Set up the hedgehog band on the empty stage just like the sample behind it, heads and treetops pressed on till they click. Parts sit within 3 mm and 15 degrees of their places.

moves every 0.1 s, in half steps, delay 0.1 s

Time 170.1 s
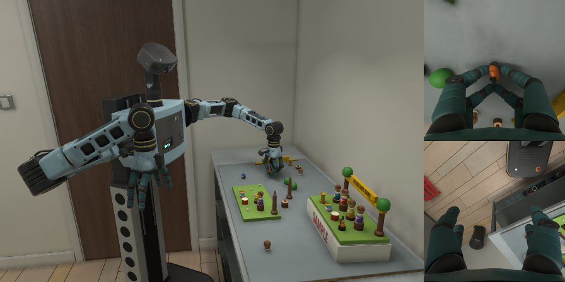C518 R453594436500600500541500591112t519434631i519566631m481566631r481434631e385574429 L569650592500600500453500588017t519516631i519484631m481493628r481505628e516577644

L493464480500516500500e506484497
L484454455500534500500e512484489
L472452421500560500500
L459456392500584500500
L449462368500604500500
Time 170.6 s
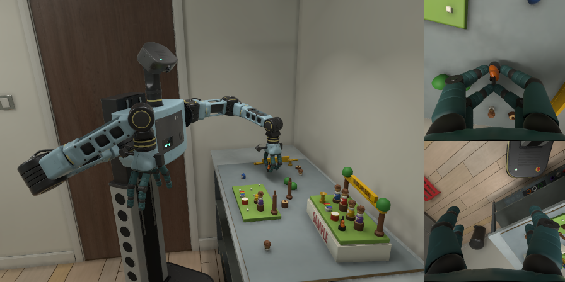C518 R453594436500600500541500591112t519434631i519566631m481566631r481434631e385573429 L565642580500600500483500599017t519516631i519484631m481493628r481505628e520575641

L441464357500612500500
L437466352500616500500
L431466352500618500500
L428466355499618501500e551494392
L425466357499618501500e544490388
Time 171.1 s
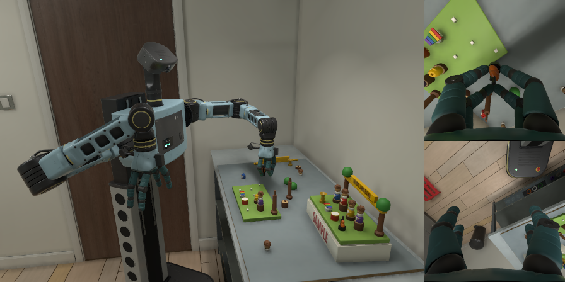C518 R453595436500600500541500591112t519434631i519566631m481566631r481434631e385573429 L552634549500600501565499576017t519516631i519484631m481493628r481505628e531576622

L424468359499618501500e536488384
L422470363499618501500e526492377
L422476366499618501500e517492372
L422484371497616500500e507492376
L430508386497606500500t500492498i500515494
